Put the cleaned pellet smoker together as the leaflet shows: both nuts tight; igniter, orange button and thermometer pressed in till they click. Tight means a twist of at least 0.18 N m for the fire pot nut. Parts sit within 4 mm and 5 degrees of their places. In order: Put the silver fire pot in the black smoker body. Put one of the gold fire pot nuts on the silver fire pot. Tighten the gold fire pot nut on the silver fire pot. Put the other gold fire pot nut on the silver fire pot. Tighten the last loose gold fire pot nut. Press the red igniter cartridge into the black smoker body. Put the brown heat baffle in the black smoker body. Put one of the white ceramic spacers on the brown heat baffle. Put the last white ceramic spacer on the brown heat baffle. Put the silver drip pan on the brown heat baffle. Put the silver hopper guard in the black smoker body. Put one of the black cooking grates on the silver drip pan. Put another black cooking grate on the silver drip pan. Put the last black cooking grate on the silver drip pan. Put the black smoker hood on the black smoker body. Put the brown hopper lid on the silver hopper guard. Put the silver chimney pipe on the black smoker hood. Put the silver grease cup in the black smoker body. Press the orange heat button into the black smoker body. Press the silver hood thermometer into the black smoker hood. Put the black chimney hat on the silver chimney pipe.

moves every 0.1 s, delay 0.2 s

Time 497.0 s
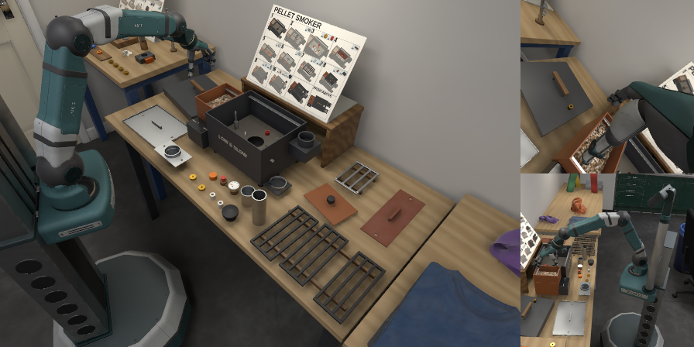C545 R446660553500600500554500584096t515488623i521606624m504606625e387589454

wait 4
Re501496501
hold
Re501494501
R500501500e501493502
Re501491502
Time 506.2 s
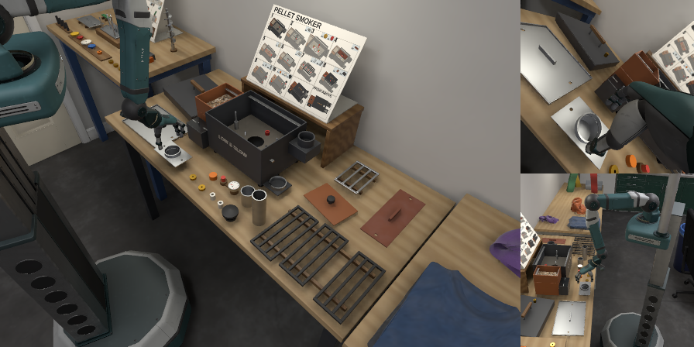C545 R419705499500600500559500581080t515500624i521594626m504595625e416566488

R504513508
R502507505
hold
R500500500
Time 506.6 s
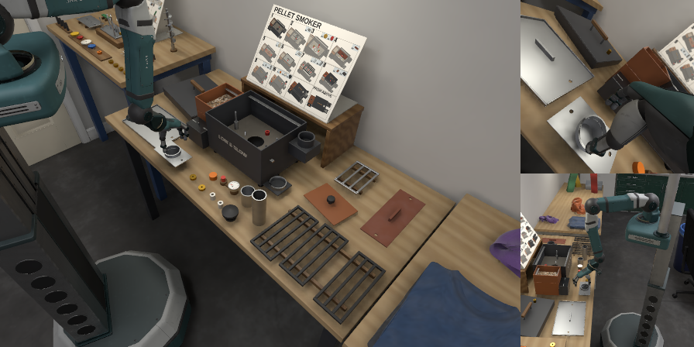C545 R421711503500600500559500581080t515500624i521594626m504595625e415571488

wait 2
R500502500
R500504500
R500505500
R500505500
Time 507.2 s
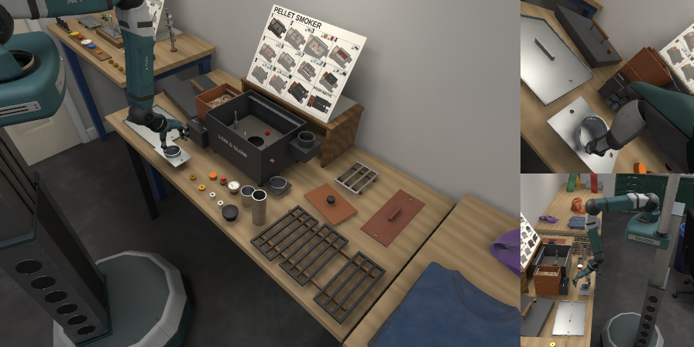C545 R421711503500600500559500581080t515500624i521594626m504595625e415571488

R500505500
R500505499
R500505499
R500499500
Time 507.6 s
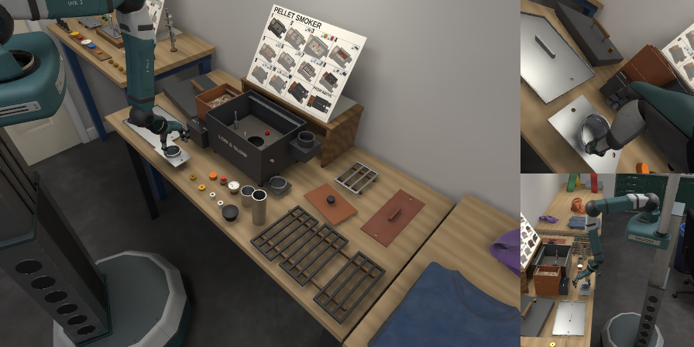C545 R421713503500600500559500581081t515499624i521594626m504595625e415573488

hold
hold
hold
hold
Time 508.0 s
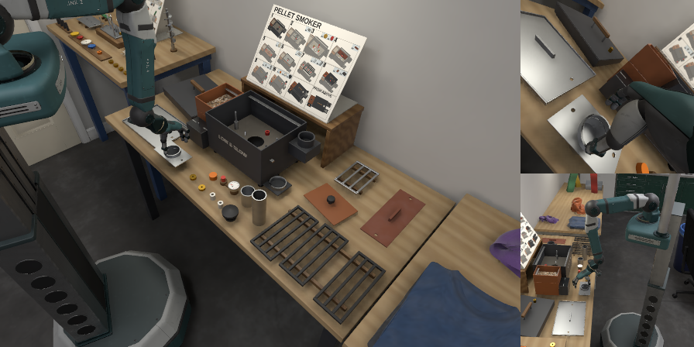C545 R421713503500600500559501581081t515499624i521594626m504595625e415573488

hold
R498497497
R496493494
R494493492
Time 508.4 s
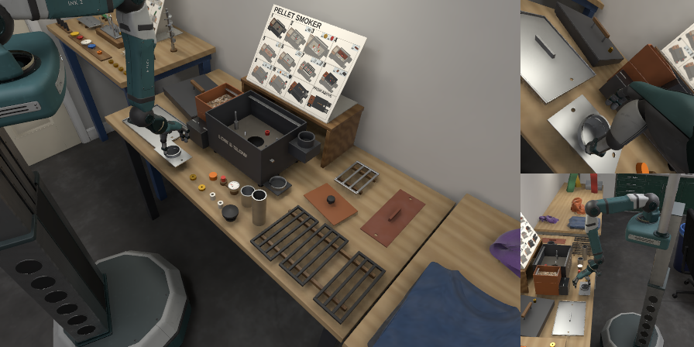C545 R420713502500600500559500581081t515499624i521594626m504595625e415573488

R493496490
R495498494
R498500497
hold
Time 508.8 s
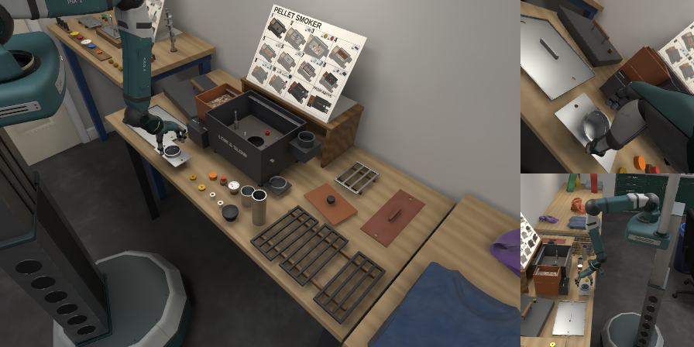C545 R418711499500600500559500581081t515499624i521594626m504595625e415572488

hold
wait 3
R499506501
R499512501500499500500
R499512501
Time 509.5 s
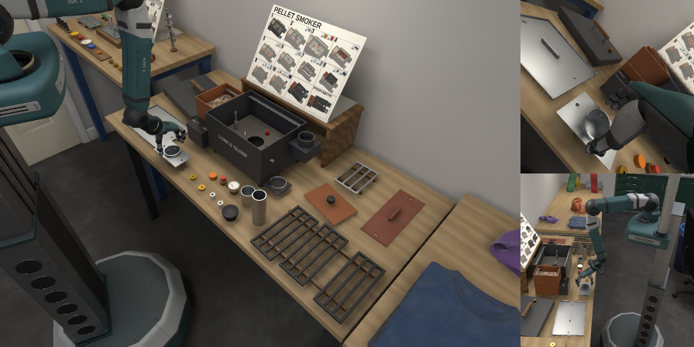C545 R418711499500600500559500581081t515499624i521594626m504595625e415573488

R500509501
R500506499
hold
R500500500
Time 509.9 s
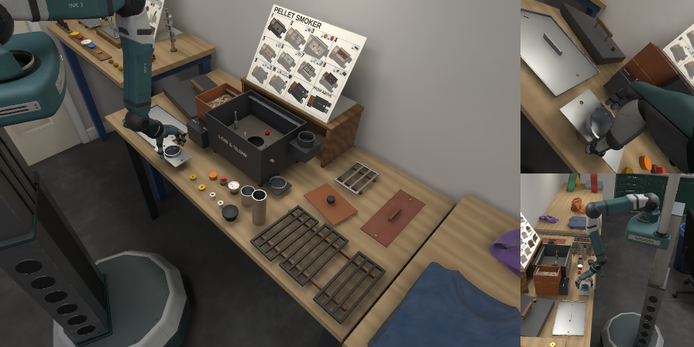C545 R418716499500600500558500581081t515499624i521594626m504595625e414577488

hold
Rt500505500i500497500m500495500
hold
Rt500505500i500497500m500495500
Rt500505500i500497500m500495500
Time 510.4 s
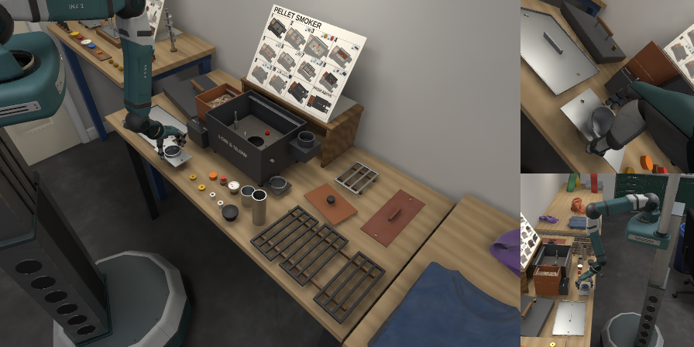C545 R418716499500600500558500581077t515501624i521593626m504592625e414577488

Rt500505500i500497500m500495500
Rt500505500i500497500m500495500
Rt500504500i500497500m500499500
Rt500504500i500497500m500501500
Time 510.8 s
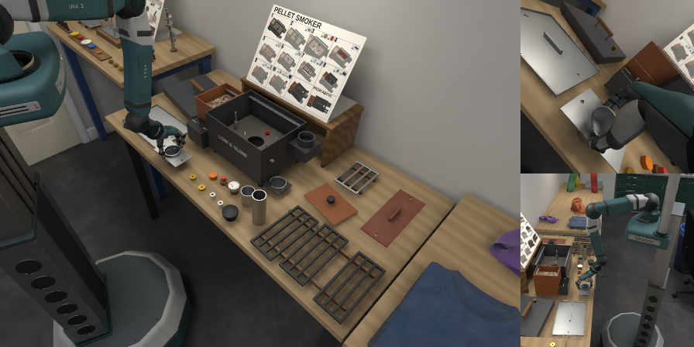C545 R418716499500600500558500581066t515507624i521589626m504587625e414577488

Rt500499500i500497500
Rt500499500i500497500
Ri500496500
hold
Ri500496500
Rt500501500i500501500
Rt500511500i500494500m500496500
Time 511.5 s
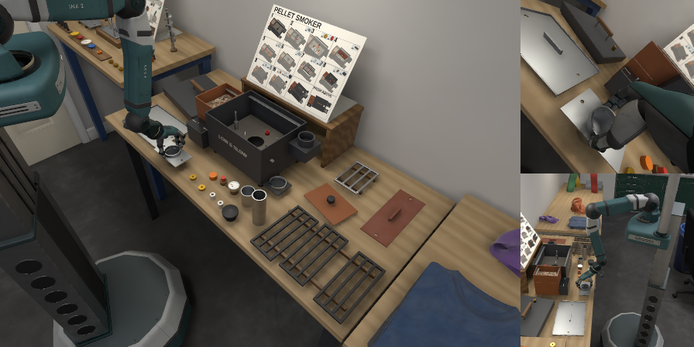C545 R418716499500600500558500581063t515508624i521583626m504587625e414577488

Rt501522498i500488499m500493499
Rt502528496i500483498m500491499
Rt502526496
R501498500t502527495i499481497m500490499
R505486496500502500500
R510473491501504500500
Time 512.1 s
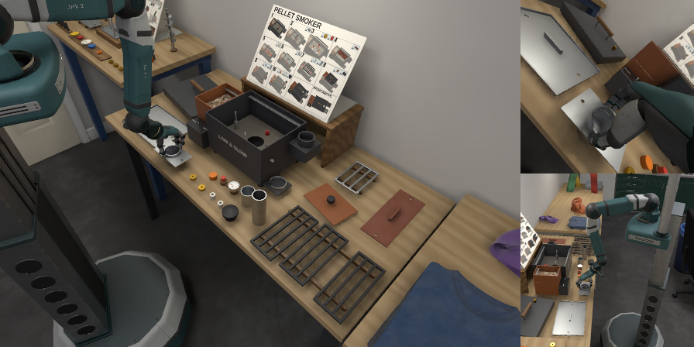C545 R418716499500600500558500581057t515512624i522582626m504584625e414577488

R517469483501507500500
R523473476500510500500
R525478472500511500500
R525480470500511500500
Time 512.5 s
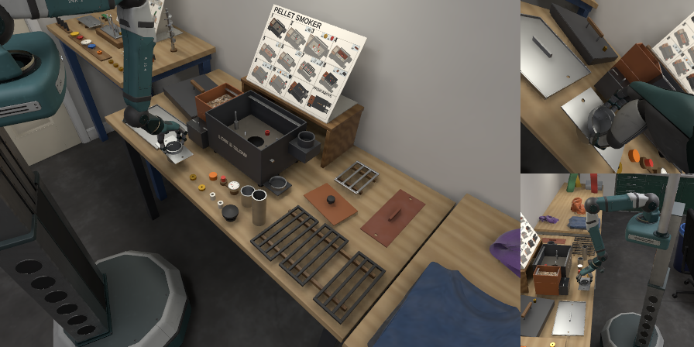C545 R423706494500600501565499576057t516512625i521582626m504584625e422566484

R524481468499512500500
R523482466499512500500
R522482464500512500500
R520481464500513500500
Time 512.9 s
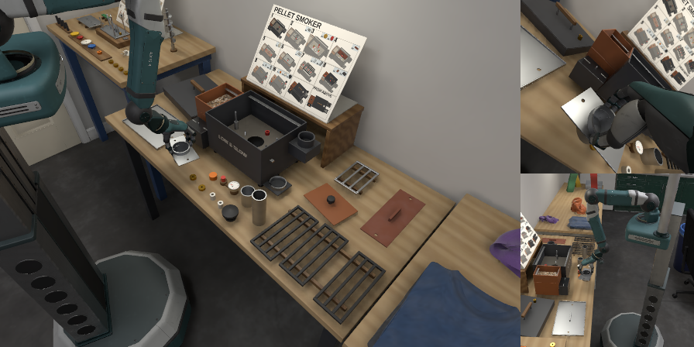C545 R432698483500600501576500565057t516512624i521582626m504584625e430560475

R519481464500512500500
R519481464500512500500
R518481463500513500500
R517481462500513500500
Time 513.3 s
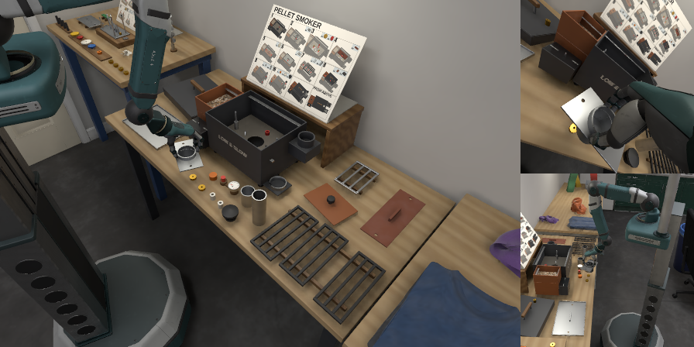C545 R440690468500600501587500550057t516512624i521582626m504584625e438553462

R516481462499512500500
R514480462499512500500
R513480462500512500500
R512481461500513500500
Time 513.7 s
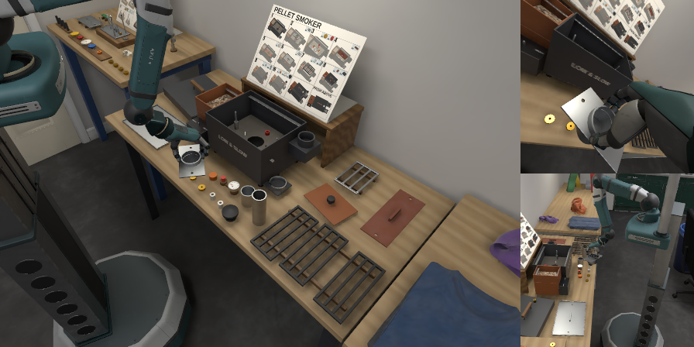C545 R448681450500600500595500530057t516512624i521582626m504584625e444542443

R511481461500513500500
R510481461499512500500
R509481460499512500500
R507481459499512499500
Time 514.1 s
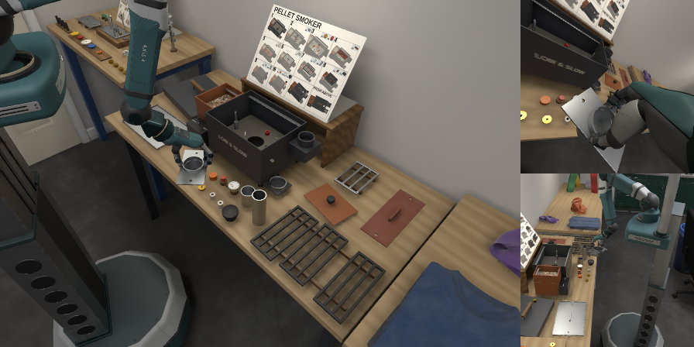C545 R452674436500600501599500513057t516512624i521582626m504584625e445536431

R505481459499512500500
R504481459500512500500t500527495m501491498
R503481459500513500500
R501481459500512500500
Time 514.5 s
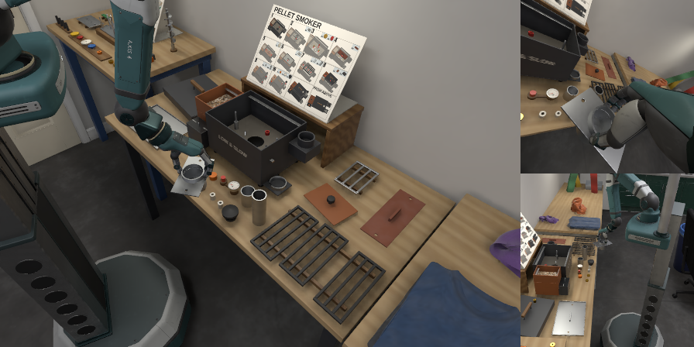C545 R456665417500600500600500492057t516512624i521582626m504584625e440524412

R499481459499512500500
R498481459499512500500
R496482460499511500500
R494483462500511500500
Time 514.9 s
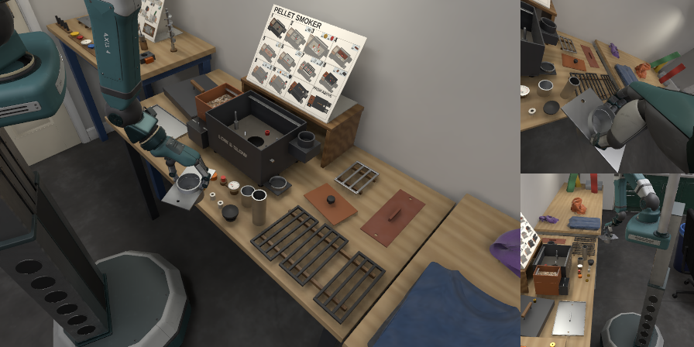C545 R456657399500600500597500474057t514512624i521582626m504584625e433516400

R494486468500509500500
R496489476499506500500
R497494487499503500500
R499497495t503527495m501490498
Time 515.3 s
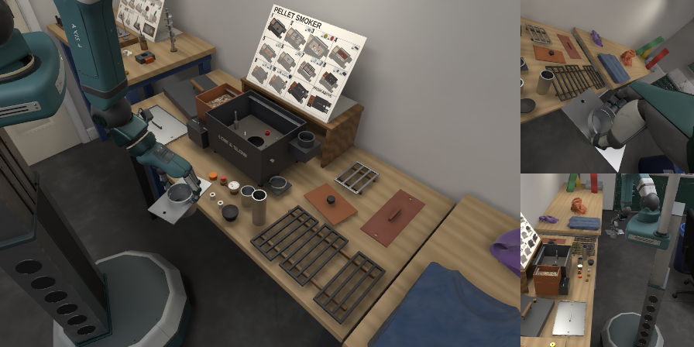C545 R454651385500600500592500460057t514512624i521582626m504584625e425510393

hold
hold
hold
hold
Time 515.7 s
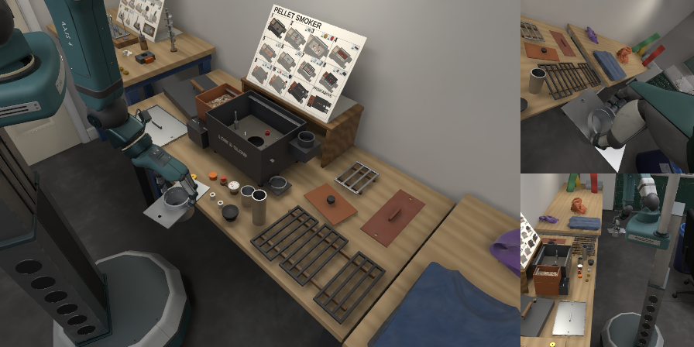C545 R453650383500600500591500458057t515512624i521582626m504584625e425509392

hold
B502500502
B510500508
B520500518
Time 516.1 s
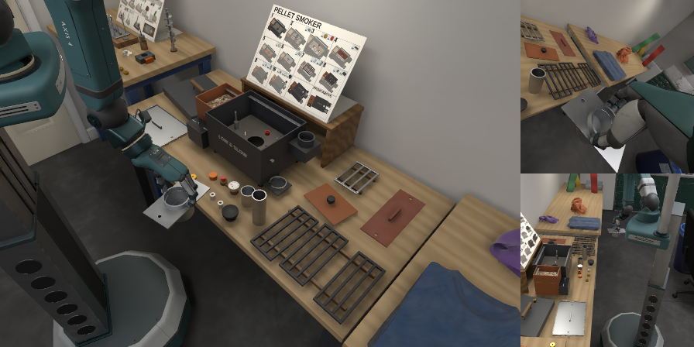C545 R453650383500600500591500458057t515512625i521582626m504584625e425509392

B531501527
B540501536
B549502542
R500499501 B555502548
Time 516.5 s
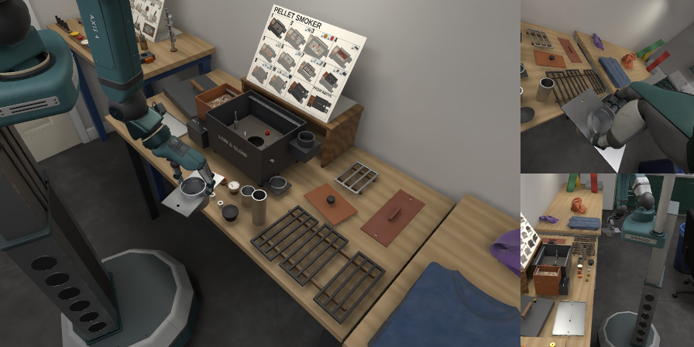C545 R467650396500600500594500466057t515512625i521582626m504584625e438509403

B560503552
B564503556
B567504557
B567504557
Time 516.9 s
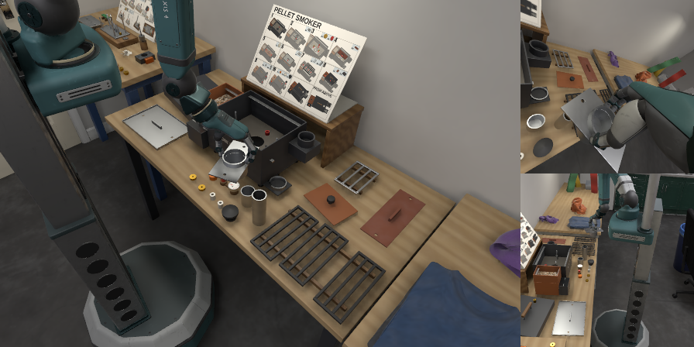C545 R492650427500600500598500481057t515512625i521582626m504584625e462509429

B564503555
B561503551
B556503548
B549502542
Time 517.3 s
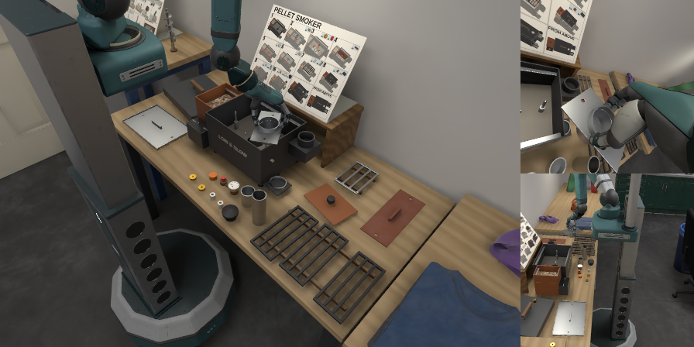C545 R513650464500600500600500498057t515512625i521582626m504584625e483509460

B541502534
B532501527
B521501518
R499498498 B510501509
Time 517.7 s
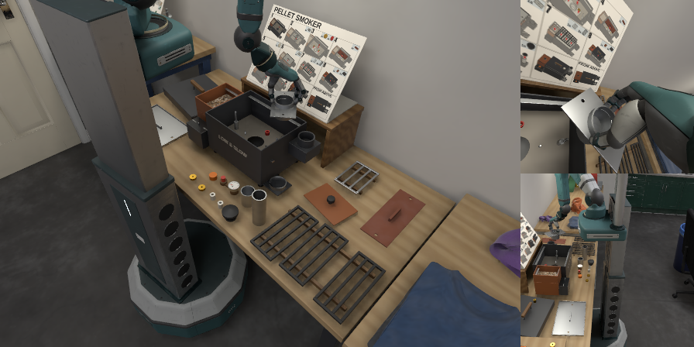C545 R522650488500600500600500508057t516512625i521582626m504584625e492509479

B501501505
B494501509
B487500520
B481500531
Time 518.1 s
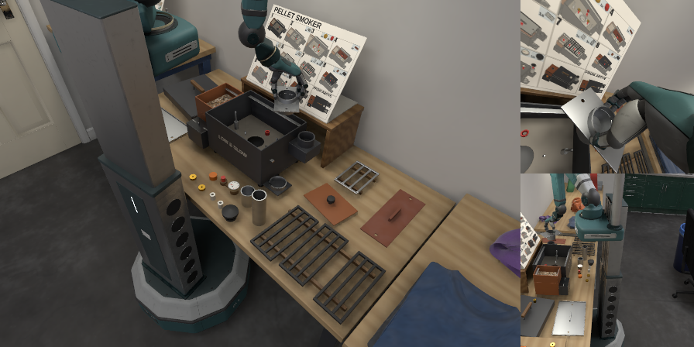C545 R523650493500600500599500511057t516512625i521582626m504584625e494509486

B475500539
B470499548
R499499500 B465498557
B460498562
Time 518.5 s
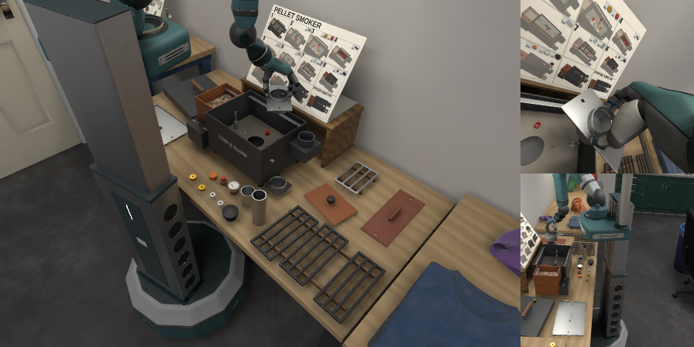C545 R514650495500600500598500522057t516512625i521582626m504584625e486509485

B456497567
B452497573
B449496576
B447496580
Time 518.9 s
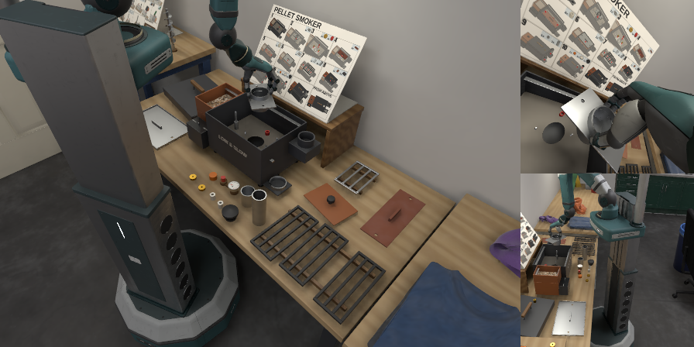C545 R499650497500600500592500538057t516512625i521582626m504584625e475510483

B446496581
B446495582
B446495582
B446495579
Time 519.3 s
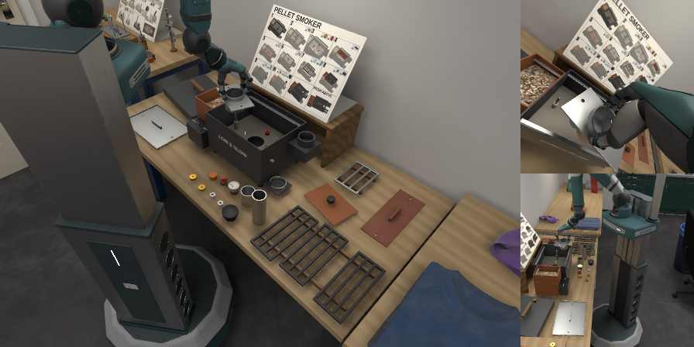C545 R475650494500600500579500562057t516512625i521582626m504584625e454510473

B447496576
B449496573
B452496569
B456497563
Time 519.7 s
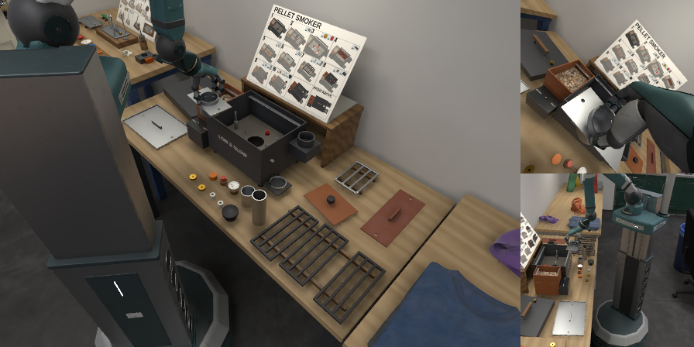C545 R456650486500600500562500579057t516512625i521582626m504584625e440510461

B461497556
B465497551
R500499501 B470498543
B476498533
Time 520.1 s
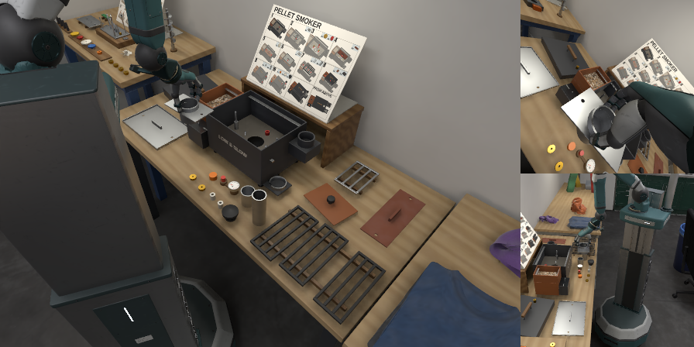C545 R443650478500600500548500588057t516512625i521582626m504584625e433510452

B482498525
R500499501 B487499517
R501499501 B494499509
hold
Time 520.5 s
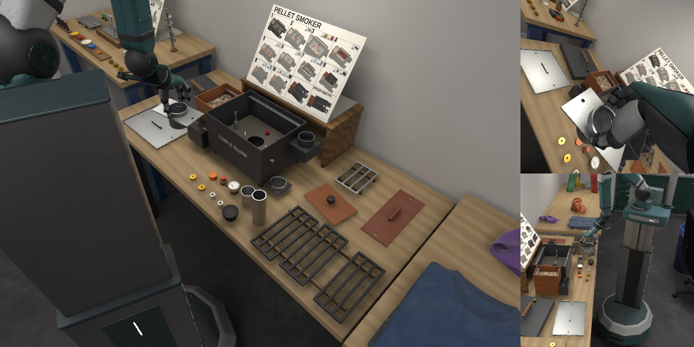C545 R437650472500600500539500592057t516512625i521582626m504584625e429510444

hold
hold
hold
hold
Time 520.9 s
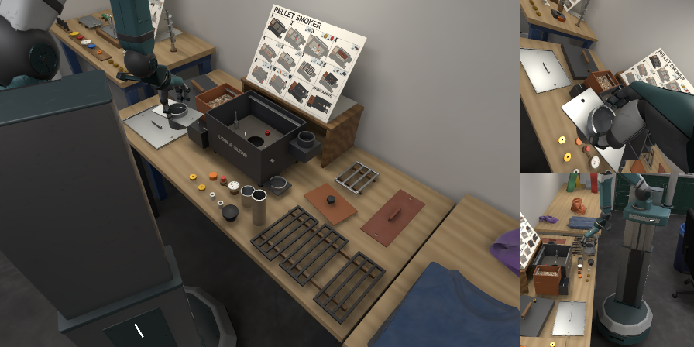C545 R437650472500600500539500592057t516512625i521582626m504584625e429509443

hold
hold
hold
hold
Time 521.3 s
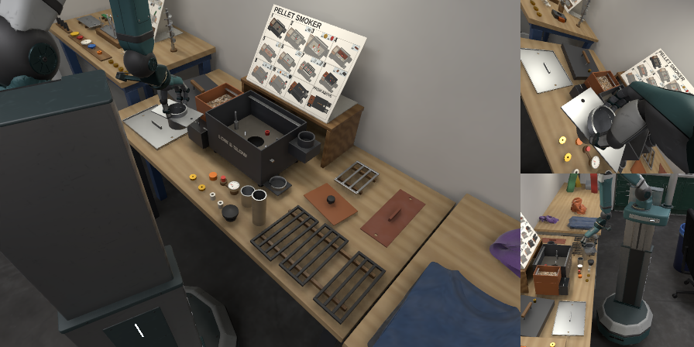C545 R437650472500600500538500592057t516512625i521582626m504584625e429509443

R512498511500502500500 B500500500
R525497523500503500500
R532498528500504500500
R535499528500504499500
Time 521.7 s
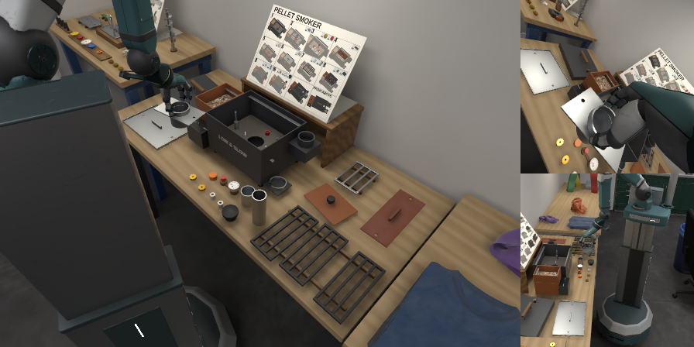C545 R442650477501600500541500591057t516512625i521582626m504584625e430510442

R536502526500504499500
R536505525500505499500
R537509524500505499500
R538512522500504499500
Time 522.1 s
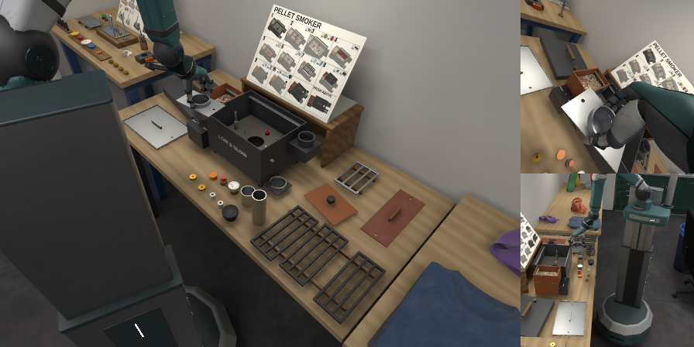C545 R455651487501600499546500589057t516512625i521582626m504584625e435512442

R537515520500504499500
R535518518500504499500
R534522516500504499500
R533525515501503499500
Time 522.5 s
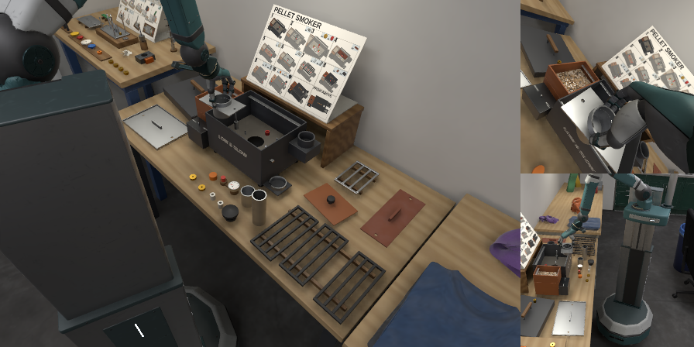C545 R471658497501600499551501586057t516512625i521582626m504584625e442521445

R532527514501503499500
R531528512500503499500
R529531511500503499500
R526533509501503499500
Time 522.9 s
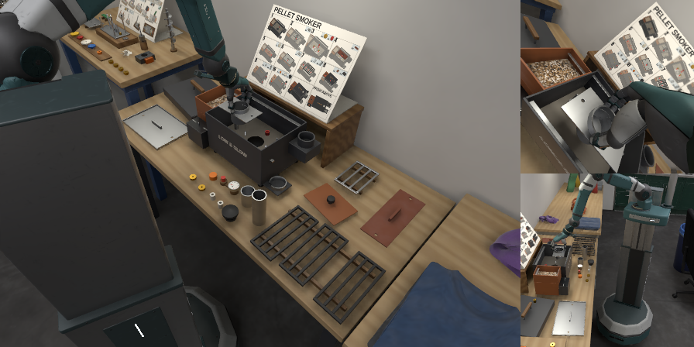C545 R486670504502600498556500583057t516512625i521582626m504584625e450535448

R520536507
R514538505501501499500
R508533502
R503524500
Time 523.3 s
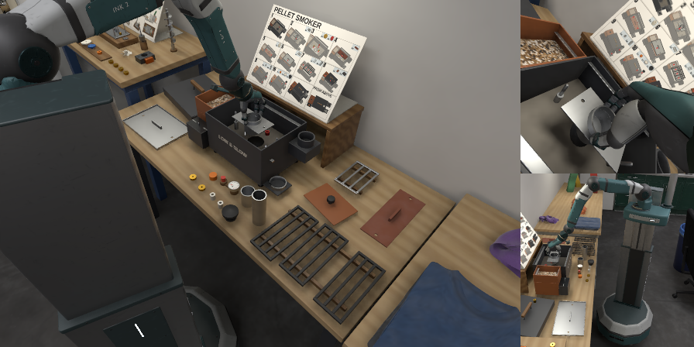C545 R496685508502600498558500581057t516512625i521582626m504584625e455553450

R501512499
R500503499500500500500
hold
hold
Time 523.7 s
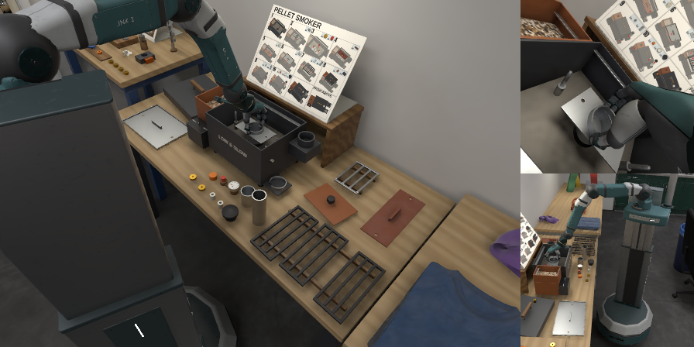C545 R497695508502600498559500581057t516512625i521582626m504584625e456565450

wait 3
R500499499
R500502499
R500504499500501500500
R500504499
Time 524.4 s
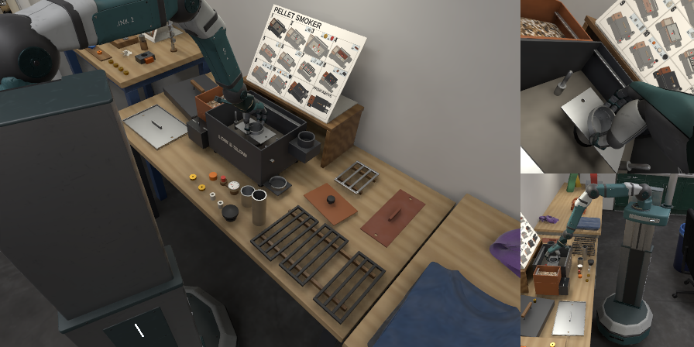C545 R497695508502600498559500581057t516512625i521582626m504584625e456565450

R500504499
R500504499
R500504500
R500504500
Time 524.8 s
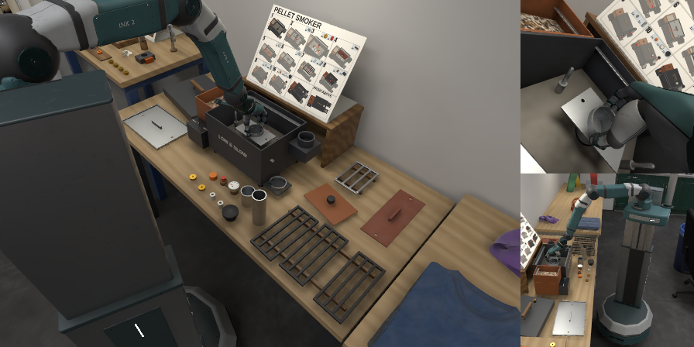C545 R497697507502600498559500580057t516512625i521582626m504584625e456567450

R500504500
R500504500
R499504499
R499504499
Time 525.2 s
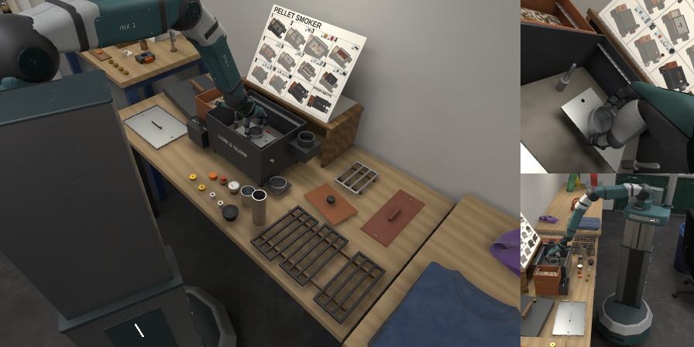C545 R497699507502600498559500580057t516512625i521582626m504584625e456569450

R500504500
R500504500
R500504500
R500504500
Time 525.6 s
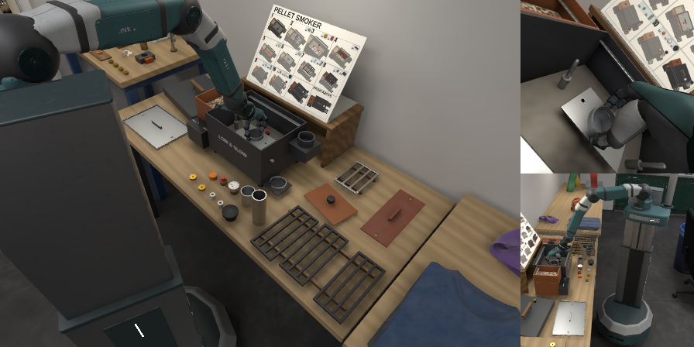C545 R497702507502600498559500580057t516512625i521582626m504584625e456572449

R500504500
R500504500
R500505500
R500505499
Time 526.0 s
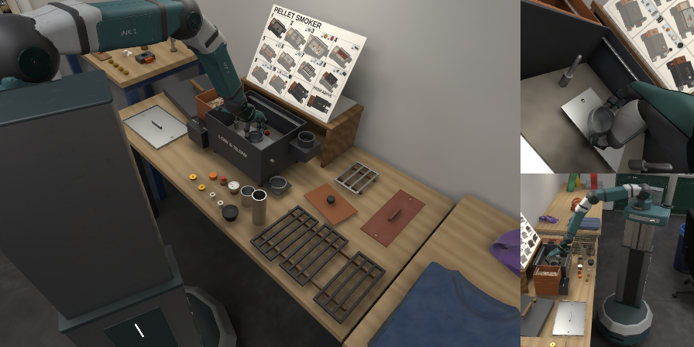C545 R497704507502600498559500580057t516512625i521582626m504584625e456574449

R500504499
R500503500
R500502500
R499502500500500500500
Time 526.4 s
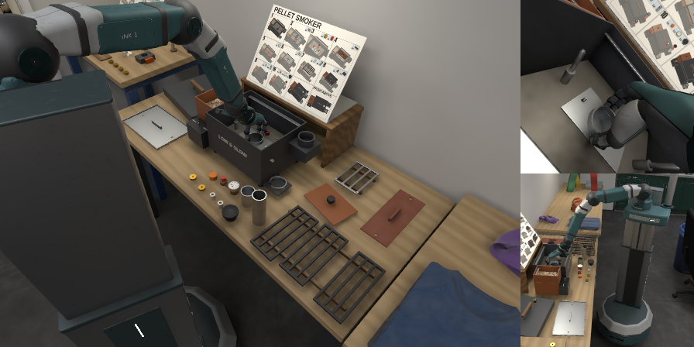C545 R497707507502600498559500580057t516512625i521582626m504584625e456577449

hold
hold
R500499500500500500500
hold
hold
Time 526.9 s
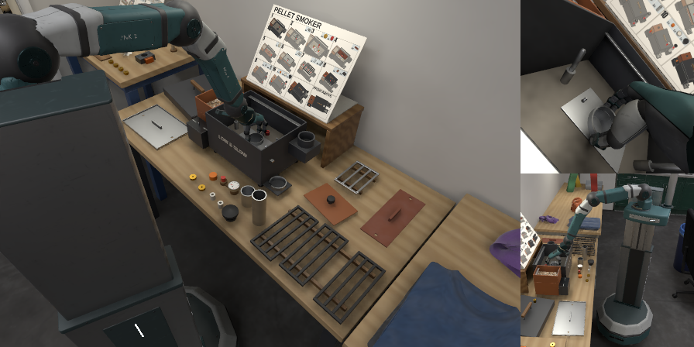C545 R497707507502600499559500580057t515511624i521582625m504584625e455578449

hold
R500501500t501521497i498486498m501493499
Rt500507500i499495500m500498500
R500502499t500499500i500501500m500501500
Rt500497500i501503500m500503500
Rt500496500i501505500m500505500
Rt500492500i500508500m500508500
